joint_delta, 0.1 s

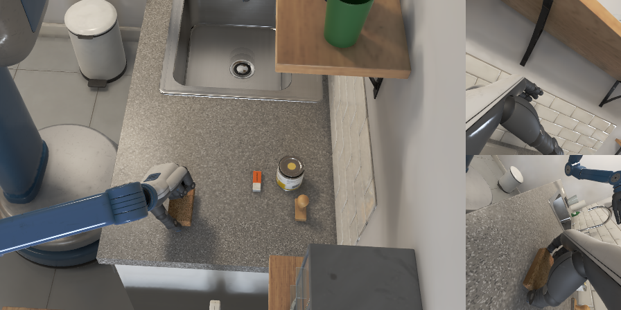R joints -11 66 2 113 95 -58 -86, 578 -440 29, 43 -1 -90, 2 100 0, 71, tips 23 5 177, 21 131 178, 9 64 89, -14 61 79, -31 60 72. L joints 43 34 -37 119 23 -48 99, 798 23 386, 39 -86 -32, -92 -32 -24, 136, tips 21 15 175, 30 -148 177, 6 -149 178, -18 -150 173, -40 -147 146. Torso joints 478. Camera 727 -1107 1327, -1 54 -84, 100 5 2

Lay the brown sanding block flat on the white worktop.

R503499498497501499497485t501519500i501482501m500500500r500500500l501500500
